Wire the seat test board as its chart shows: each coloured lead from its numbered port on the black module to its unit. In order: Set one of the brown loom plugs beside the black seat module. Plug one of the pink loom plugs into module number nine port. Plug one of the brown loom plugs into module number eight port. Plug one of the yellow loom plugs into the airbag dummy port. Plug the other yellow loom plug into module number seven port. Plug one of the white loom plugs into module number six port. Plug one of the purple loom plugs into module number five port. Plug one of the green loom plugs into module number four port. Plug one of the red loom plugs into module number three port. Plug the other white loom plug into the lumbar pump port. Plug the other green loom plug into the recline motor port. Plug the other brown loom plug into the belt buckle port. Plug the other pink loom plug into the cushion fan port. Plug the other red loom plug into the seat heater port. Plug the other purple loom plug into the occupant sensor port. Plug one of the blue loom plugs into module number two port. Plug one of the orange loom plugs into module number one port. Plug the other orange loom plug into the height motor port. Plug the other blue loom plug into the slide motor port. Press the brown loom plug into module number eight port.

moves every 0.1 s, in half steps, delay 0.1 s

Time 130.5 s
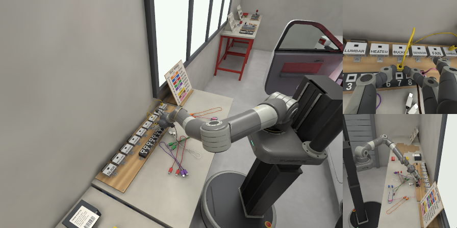C541 R471714470446572544551486585014t500480676i530594677m500517678r470594677e539619357

hold
hold
R508504501500494503500
R518508501500490503500
R521508501500488503500t500507498m500490497r500501500
R520508502500490503500t500506498i500499500m500491497
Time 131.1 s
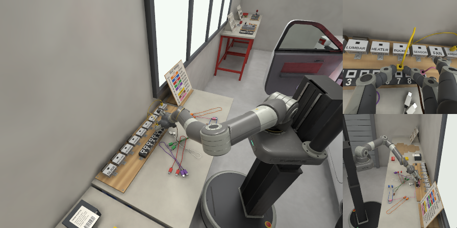C541 R473715470443571541547487587014t500480676i530595676m500517678r470594677e539622356

R513512503500494503500t500508498m500489496
R506514501t500509497m500487495
R502512499t500510496m500485494
R500510500t500512496m500482493
R498512501t500513495m500480492
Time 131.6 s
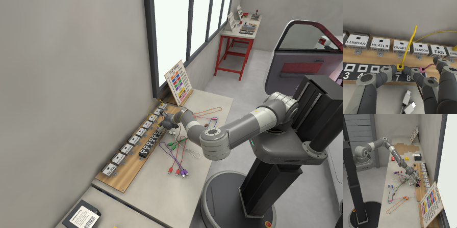C541 R476717470440570539543488589013t500481676i530594677m500517678r470595676e540628356

R497512500t500513495m500480491
R499512498t500513495
R499512498
hold
hold
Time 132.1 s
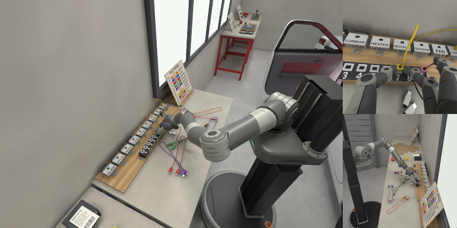C541 R476719470440570539544487589012t500481676i530594676m500517677r470595676e540630356

hold
hold
hold
hold
hold
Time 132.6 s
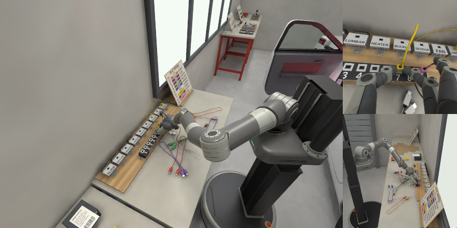C541 R476719470440570539543487589012t500481676i530594676m500517677r470595676e540630356

hold
hold
hold
hold
hold
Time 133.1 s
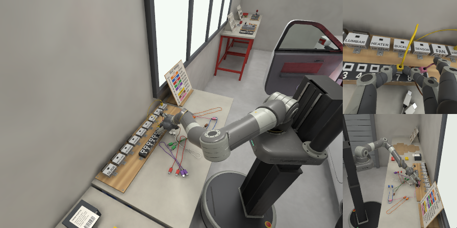C541 R476719470440570539543487589012t500481676i530594676m500516677r470595676e540630356

hold
hold
hold
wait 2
R498512501500508500500
R497520500502516499500t500519491i500501499m500471486r500501499
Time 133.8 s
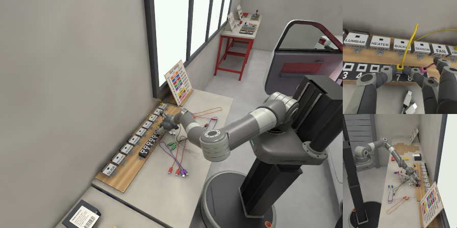C541 R476719470440570539543487589012t500481676i530594676m500516677r470595676e540630356

R497524500502514499500t500523489m500467483
R497526503500510497500m500466483
R497530503500506497500i500499501r500499500
R497532505500502497500
hold
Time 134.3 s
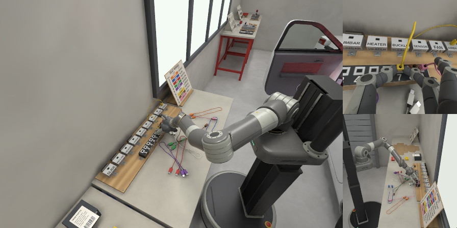C541 R475721469444569547552485584011t500482675i530596675m500516677r470595676e541629353

hold
hold
hold
hold
hold
hold
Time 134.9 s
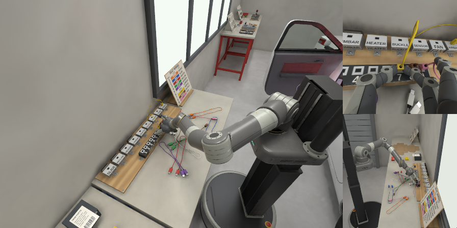C541 R475722469445569547552485584011t500483674i530596676m500517677r470594676e541630353

hold
R498510501
R500500500t500521491i500499500m500466483r500501500
Rt500515494i500507497m500474488r500508496
R500500500t500504499i500519489m500490496r500517491
Rt500496501i500520488m500502500r500522487
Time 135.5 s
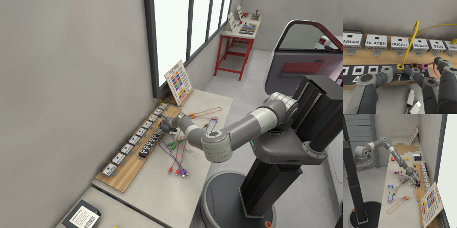C541 R475722469445569547552485584012t500482675i530597675m500517678r470596675e541629354

Rt500495501i500516489m500503500r500517489
Rt500495501i500514489m500503500r500514490
R500500500r500510492
R505492496t500499500m500503500
R512482490t500498500m500505501
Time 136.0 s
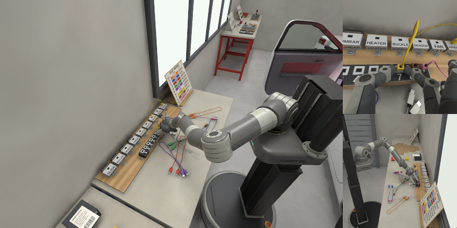C541 R475722469445570546552485584019t500477676i530622659m500520678r470622660e541629353

R522472482m500503501
R530460476m500501500
R540440476m500499500
R542428479497502500500
R530444486484514500500e508406507
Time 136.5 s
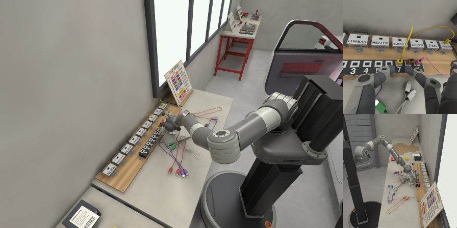C541 R482712464445569547552485584024t500476676i530624657m500523678r470625657e546620347

R515472496470526498500e488384548
R506488501463532499500e482366579
R506490501462538500500
R507488502462540500500
R506488501463542499500
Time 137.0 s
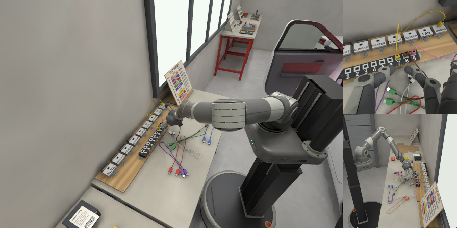C541 R488703462455580539571506570024t500475676i530624657m500522678r470625657e545589360

R507492502466542499500
R505494503473538501500e516422605
R505498503477534500500e515444591
R504500505476536502500
R507506505476542502500
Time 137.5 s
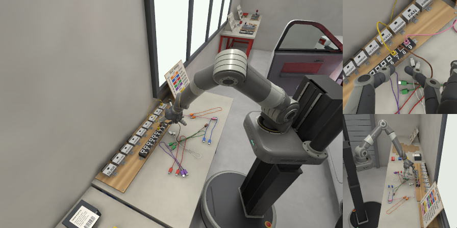C541 R490702462466589530590522538024t500475676i530624657m500522678r470625657e548565388

R507508502476548502500
R507510502477552503500
R507510505478552505500
R505510506479554506500
R504510505482554507500
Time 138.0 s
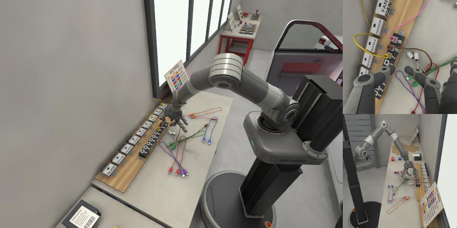C541 R492704463475594522595529485024t500475676i530624657m500522678r470625657e545570386

R504512505483554508500
R505512503485554510500
R505512503488554510500
R504510502490554513500
R503510503490554516500
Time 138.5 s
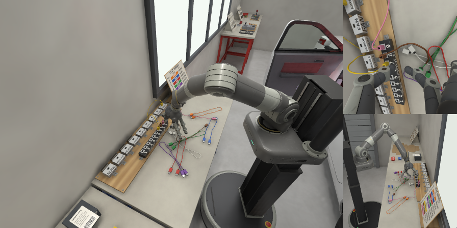C541 R493707464478596519570529435024t500475676i530624657m500522678r470625657e541577383

R504512505490554516500
R505512503491552518500
R504512502492552519500
R504512502492552522500
R505512503492550525500
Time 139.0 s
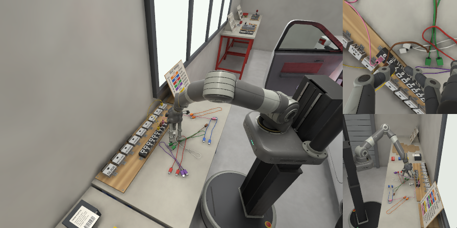C541 R494710465473593523522529407024t500475676i530624657m500522678r470625657e540581379

R507512505493550526500
R504512502494548528500
R504512499494546531500
R506512501492544532500e498514488
R505512503492544535500e496510495
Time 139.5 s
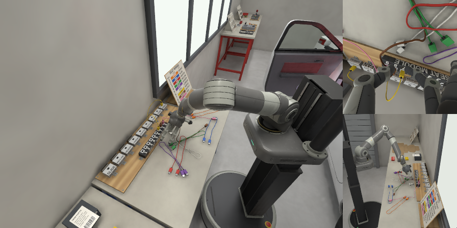C541 R495714466462587532468521407024t500475676i530624657m500522678r470625657e539586373

R508514507492540535500e494534477
R505516503494532531500e494552464
R505520503496522521500e493552472
R509526508498510510500e490544488
R506524508
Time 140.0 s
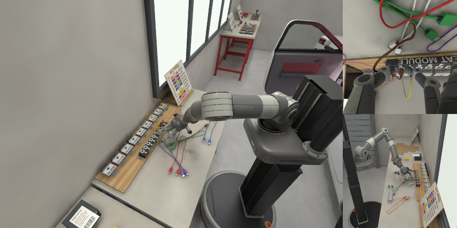C541 R496717467452578541437502422024t500475676i530624657m500522678r470625657e538595369

R503512503
R502502499502500499500
hold
hold
hold
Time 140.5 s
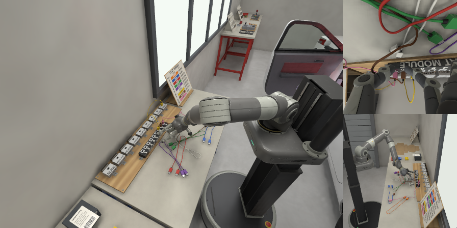C541 R497721468451577542435500424024t500475676i530624657m500522678r470625657e537599368

R496508498
R493518495
R489526493
R489528493500498500500
R495528494
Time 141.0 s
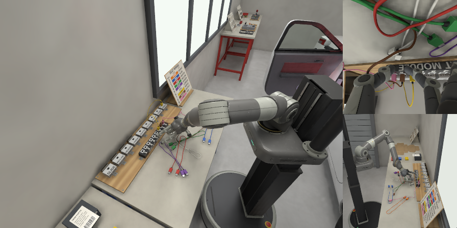C541 R496725467451577542435500424024t500475676i530624657m500522678r470625657e536602368

R497524497
R499516498
R500510500
hold
hold
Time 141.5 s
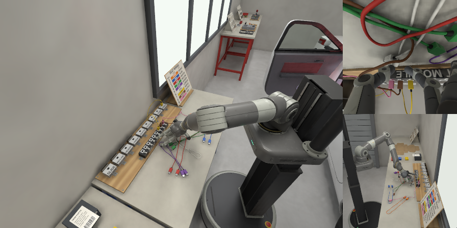C541 R495730466451577542435500424024t500475676i530624657m500522678r470625657e535608367

R499500498
R493500495
R490500490
R486498489
R484498487
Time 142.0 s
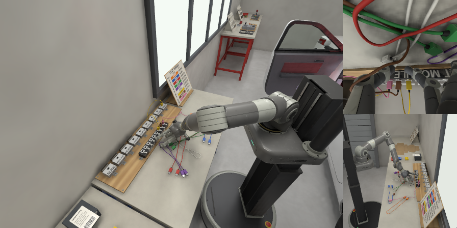C541 R494730465451577541435500424024t500475676i530624657m500522678r470625657e535607367

R486500489
R488500492
R493500495
R496500498
hold
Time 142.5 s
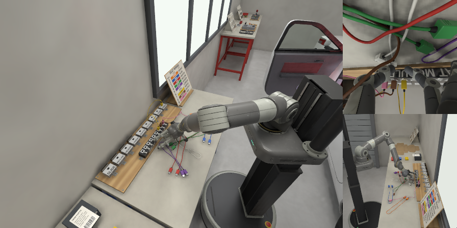C541 R490730462451577542435500424024t500475676i530624657m500522678r470625657e536606366

R503490503
R507480505e505488496
R513474510e504482499
R517474512
R510484510
